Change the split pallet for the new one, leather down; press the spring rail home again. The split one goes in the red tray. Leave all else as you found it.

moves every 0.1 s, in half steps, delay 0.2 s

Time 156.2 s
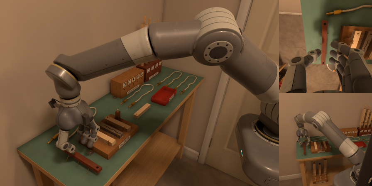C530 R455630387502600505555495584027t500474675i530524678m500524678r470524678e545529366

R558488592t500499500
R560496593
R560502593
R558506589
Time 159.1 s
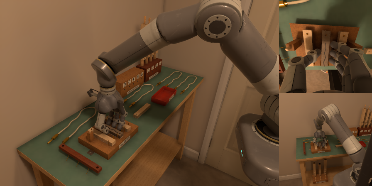C530 R478645423503600504554495584023t500475676i530521678m500521678r470521678e549522380

Rt500500501i500499500m500499500r500499500
Rt500505498i500498499m500498499r500498499
Rt500511496i500496498m500496498r500496498
Rt500515494i500494497m500494497r500494497
hold
Ri500493498m500493498r500493498
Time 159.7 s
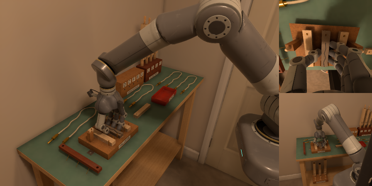C530 R478645423503600504554495584019t500477675i530520678m500520678r470520678e549522380

R500496500
R500480500
R500460500
R503434502500498500500
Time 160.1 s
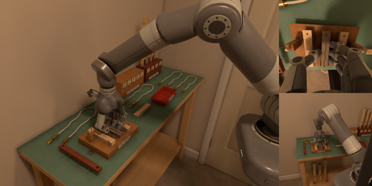C530 R478644423503600504555495584019t500477675i530520678m500520678r470520678e549522380

R510416513500494500500
R531422541500478500500
R557442571500462500500
R571470589498450499500
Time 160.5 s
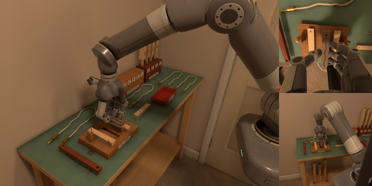C530 R481627427502600505548495588019t500477675i530519678m500519678r470519678e557514382

R575490597498446499500
R575500597501446498500
R576500598501444498500
R578500596500444500500
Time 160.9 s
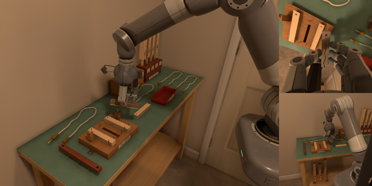C530 R497623448500600505510495599019t500477675i530519678m500519678r470519678e567507393

R579500598500446500500
R578500599501446498500
R575498597501444498500
R575500597500444500500
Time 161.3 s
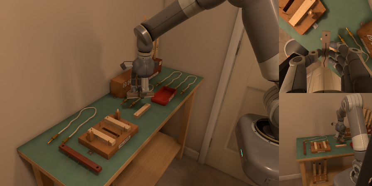C530 R514623469499600505468495595019t500477675i530519678m500519678r470519678e574504405

R578500599500444500500
R578500599500444500500
R576502595502446501500
R568514586502452501500
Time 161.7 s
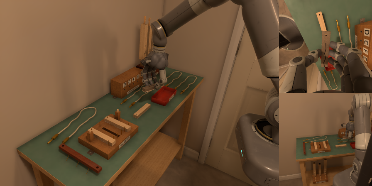C530 R531623491497600503431495572019t500477675i530519678m500519678r470519678e581505417

R557530571500460500500
R533538543501474498500
R514536518503488500500
R502518501
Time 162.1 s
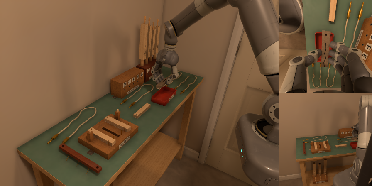C530 R543629507496600502413495549019t500477675i530519678m500519678r470519678e584509429

R501506498
hold
hold
hold
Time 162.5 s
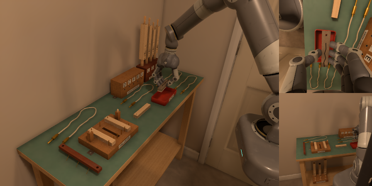C530 R543632507495600503412494547019t500477675i530519678m500519678r470519678e583509430

R505510506500502500500
R510524513498504499500
R513540520498506499500
R514550521500508500500
R511552516
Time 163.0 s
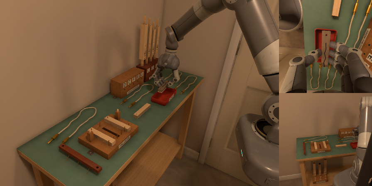C530 R545635509496600503413495549019t500477675i530519678m500519678r470519678e582512433

R505548506502502501500
R502538501e487516510
R501528498
R500514500
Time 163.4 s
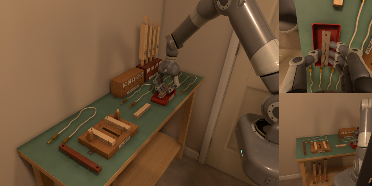C530 R547646511496600503415495552019t500477675i530519678m500519678r470519678e580517438

R500504500
hold
hold
hold
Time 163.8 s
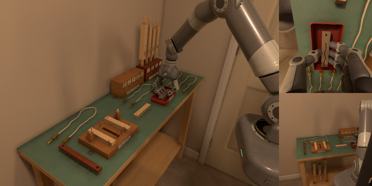C530 R547649512496600503415495552019t500477675i530519678m500519678r470519678e579518438

Rt500510497i500495498m500495498r500495498
Rt500503499i500498499m500498499r500498499
Rt500499500i500501500m500501500r500501500
Rt500498500i500502500m500502500r500502500
hold
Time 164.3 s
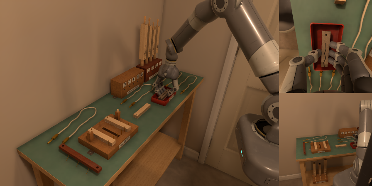C530 R547649511496600503415495552020t500476675i530520678m500520678r470520678e579518438

hold
hold
Ri500501500m500501500r500501500
Ri500502500m500502500r500502500
hold
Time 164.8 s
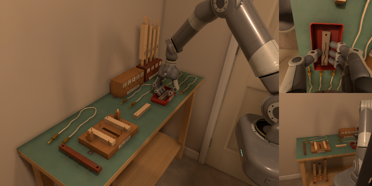C530 R547649511496600503415495552024t500475675i530523678m500523678r470523678e579518438

Rt500499500
R500498500t500495500i500505500m500505500r500505500
R498484499t500487500i500513500m500513500r500513500
R496468495t500482500i500515500m500515500r500515500
R486450482t500487500
R471442465t500493500
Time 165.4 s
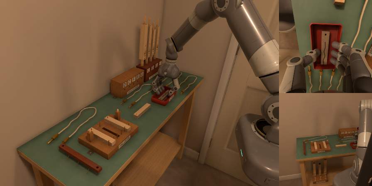C530 R546646511496600503415494552045t500465676i530534678m500534678r470534678e580516437

R451458443498502499500
R436480426
R426494419
R427500417500502500500
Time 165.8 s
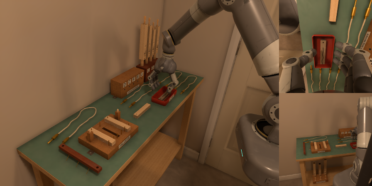C530 R536637499496600503415495553057t500458676i530539678m500539678r470539678e579510427

R427502417
R429508418
R439522431
R454536448497502500500
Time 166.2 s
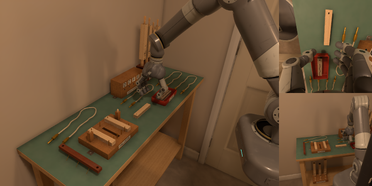C530 R520637481496600504416495554057t500458676i530539678m500539678r470539678e573509418

R475538471
R491532488
R498518496
hold
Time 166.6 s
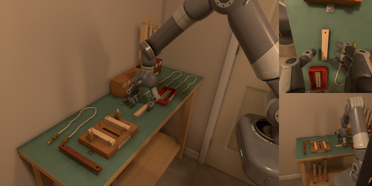C530 R514645473496600502416495555057t500458676i530539678m500539678r470539678e568512417

hold
hold
hold
R501510498t500505500i500495500m500495500r500495500
R500518497
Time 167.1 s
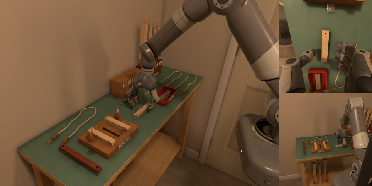C530 R513645473496600502416495555057t500458676i530539678m500539678r470539678e568512417

R498524499
R500526500t500505500i500496500m500496500r500496500
R502522501i500496500m500496500r500496500
R502512501t500505500i500496500m500496500r500496500
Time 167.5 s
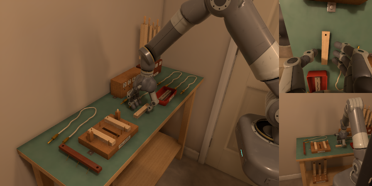C530 R513650473496600502416495555047t500463676i530534678m500534678r470534678e566514418

R500506500t500505500i500496500m500496500r500496500
Ri500496500m500496500r500496500
Rt500504500i500496500m500496500r500496500
Rt500504500i500496500m500496500r500496500
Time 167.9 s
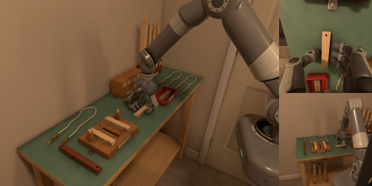C530 R513652473496600502416495554037t500468676i530529678m500529678r470529678e565515419

Rt500504500i500496500m500496500r500496500
Rt500504500i500496500m500496500r500496500
Rt500504500i500496500m500496500r500496500
Rt500504500i500496500m500496500r500496500
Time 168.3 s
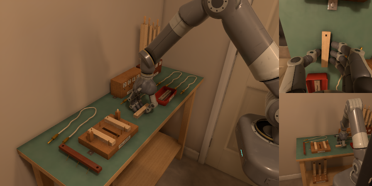C530 R513652473496600502416495554028t500473676i530524678m500524678r470524678e565515419

Rt500504500i500496500m500496500r500496500
Rt500504500i500496500m500496500r500496500
Rt500499500i500496500m500496500r500496500
Rt500503499i500499500m500499500r500499500
Rt500509497i500497499m500497499r500497499
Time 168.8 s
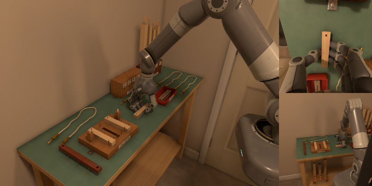C530 R513652473496600502416495554021t500475676i530520678m500520678r470520678e565515419

Rt500515495i500495498m500495498r500495498
hold
Rt500514495i500493497m500493497r500493497
hold
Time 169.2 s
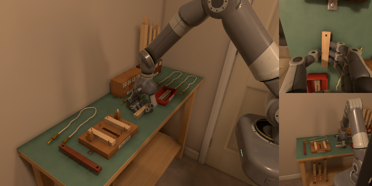C530 R513652473496600502416495555019t500477675i530520678m500520678r470520678e565515419

R500496500
R500480500i500493498m500493498r500493498
R500460500
R500436500
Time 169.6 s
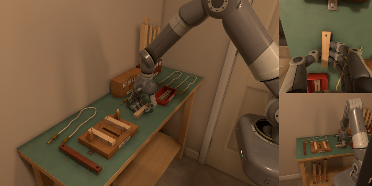C530 R513651473496600502416495555019t500477675i530520678m500520678r470520678e566514418

R498420499
R491408488500510500500
R481408473501524498500
R463434449501546498500
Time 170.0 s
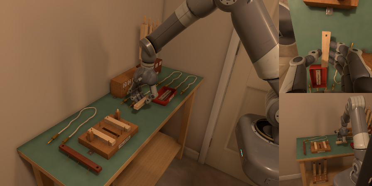C530 R513637473495600503417495555019t500477675i530520678m500520678r470520678e571510415

R446464426498566499500
R438486416498576499500
R438496413500576500500
R436500412500578500500
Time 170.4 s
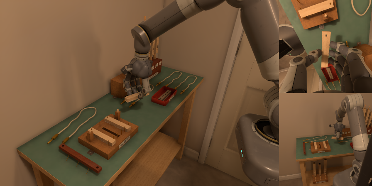C530 R502624458497600504451495587019t500477675i530520678m500520678r470520678e571505401

R436502412500580500500
R434502412500580500500
R433502409500582500500
R440518417500574500500e454536438
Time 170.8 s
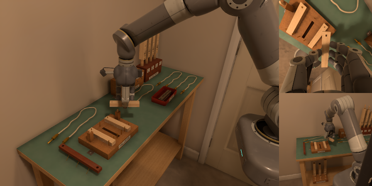C530 R488624438500600505510495599019t500477675i530520678m500520678r470520678e563509388

R452546434502560501500
R469558459502540501500
R486550485499518502500
R500532497
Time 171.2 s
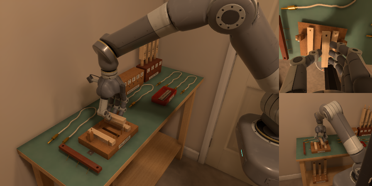C530 R478631424503600506551494586019t500477675i530520678m500520678r470520678e555516378

hold
hold
hold
R500500503
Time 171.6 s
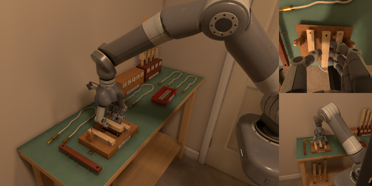C530 R478636423503600505555494584019t500477675i530520678m500520678r470520678e551520377

hold
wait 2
R500502500
R500506500
R500508500503500500500
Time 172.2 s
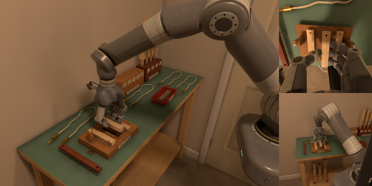C530 R478636423502600505555495584019t500477675i530520678m500520678r470520678e551520377

R500510500
R498510499
R500510500
R500510500
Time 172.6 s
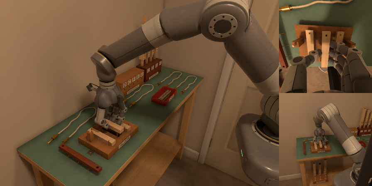C530 R477638423503600506555493584019t500477675i530520678m500520678r470520678e551520377

R500510500
R500510500
R500508500
R500508500
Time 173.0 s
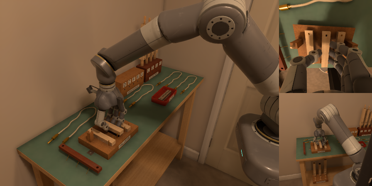C530 R477641423503600506555493584019t500477675i530520678m500520678r470520678e550521377

R500510500
R500510500
R500510500
R500510500
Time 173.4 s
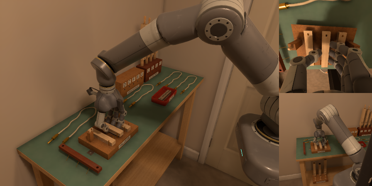C530 R477643423503600506554493584019t500477675i530520678m500520678r470520678e549523377

R502510501
R502506501
R500502500
hold
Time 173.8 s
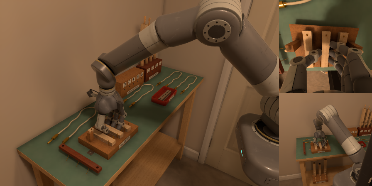C530 R477645423503600506554494584019t500477675i530520678m500520678r470520678e548523377

hold
R500500500t500507498i500496499m500496499r500496499
R501498498t500500501i500499500m500499500r500499500
Rt500498500i500501500m500501500r500502500
R500496500t500498500i500503500m500503500r500503500
R500482500t500497499i500504500m500504500r500504500
R500462500
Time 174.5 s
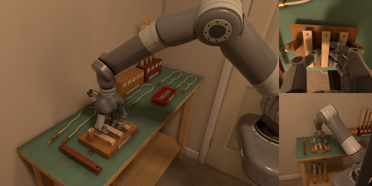C530 R477644423503600506555493584023t500475676i530521678m500521678r470522678e548523377

R498436499r500502500
R493420490t500499500i500502500m500502500r500502500
R473432457498500499500
R451458423
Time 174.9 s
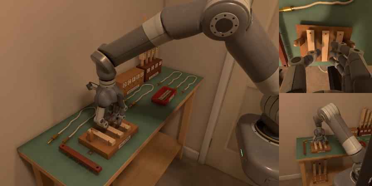C530 R477632422502600506555494584028t500473675i530525678m500524678r470525678e553518376

R437482402
R434498395498500499500
R436508396
R440520404
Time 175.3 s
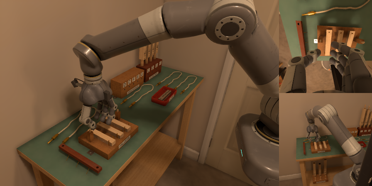C530 R466626405503600505554494584029t500473675i530526678m500525678r470526678e552520371

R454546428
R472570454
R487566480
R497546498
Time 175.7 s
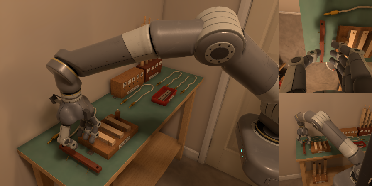C530 R454635386504600505554494584029t500473675i530526678m500525678r470526678e543533363

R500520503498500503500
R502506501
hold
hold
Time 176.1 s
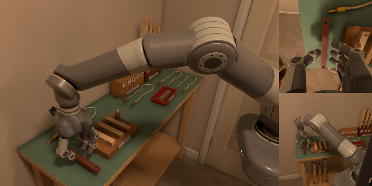C530 R454642385503600504555495584029t500473675i530526678m500525678r470526678e542535363

hold
R494510501
R490520500500502500500
R493526500
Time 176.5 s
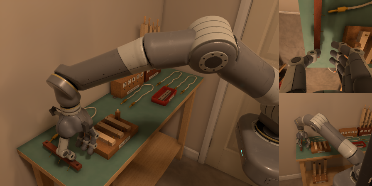C530 R453642385502600504555495584029t500473675i530526678m500525678r470526678e541536363

R499532502t500497501
R500536503t500496502
R502536504t500494504
Rt500491505
